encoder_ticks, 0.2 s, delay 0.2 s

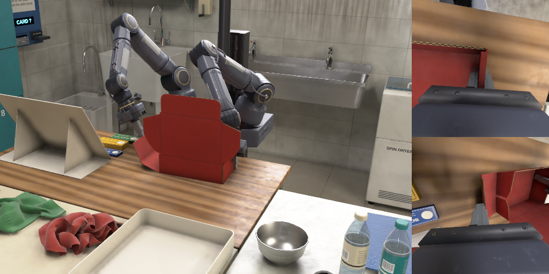R joints 21 32 21 104 -4 48 -2, 451 -158 99, -2 46 -89, -4 88 47, 0. L joints -41 71 -71 98 -137 -70 146, 410 215 22, -34 -1 -94, -5 100 0, 9. Torso joints 487. Base. Camera 1903 727 751, -86 -36 -36, -39 92 2
2285,2409,2283,3226,1999,2593,2021,0,1585,2852,1244,3168,493,1252,3704,9,487,0,0,2048

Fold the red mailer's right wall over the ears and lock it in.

2259,2393,2298,3223,2018,2611,2049,48,1596,2862,1250,3155,488,1234,3713,9,487,0,0,2048
